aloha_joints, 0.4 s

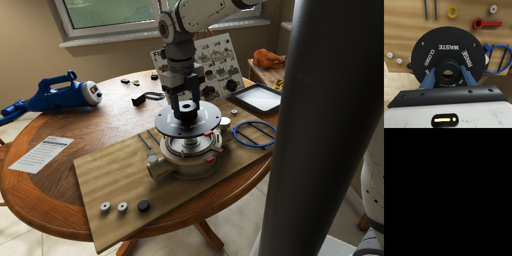R joints -72 18 94 1 68 -1, 215 494 208, -1 0 -100, 96 -29 -1, 58. Torso joints 355. Base. Camera -214 145 529, 64 51 -57, 56 -82 -10
[-1.263, 0.314, 1.637, 0.009, 1.189, -0.012, 0.53, 0.355, 0.000, 0.000, 0.000]

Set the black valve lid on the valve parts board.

[-1.346, 0.375, 1.394, 0.008, 1.370, 0.073, 0.44, 0.355, 0.000, 0.000, 0.000]
